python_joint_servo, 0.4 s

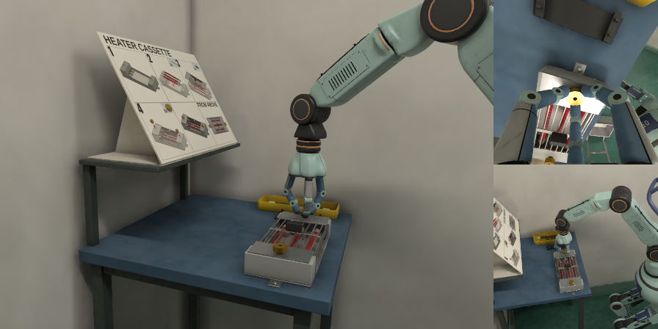R joints 17 21 95 4 53 166, 471 -146 67, 0 0 -100, -100 10 0, 22, tips 0 -19 146, 16 9 146, -17 9 146. Torso joints 155. Base. Camera 215 718 345, 43 -88 -18, -90 -44 3
arm.servo_j([0.298, 0.374, 1.658, 0.074, 0.926, 2.900])
arm.gripper.move(0.022)
arm.move_thumb(0.000, -0.019, 0.146)
arm.move_index(0.016, 0.009, 0.146)
arm.move_middle(-0.017, 0.009, 0.146)
torso.move(0.155)
base.move(0.000, 0.000, 0.000)

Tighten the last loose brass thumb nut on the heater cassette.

arm.servo_j([0.298, 0.372, 1.657, 0.073, 0.929, 2.842])
arm.gripper.move(0.020)
arm.move_thumb(0.000, -0.020, 0.146)
arm.move_index(0.017, 0.010, 0.146)
arm.move_middle(-0.018, 0.009, 0.146)
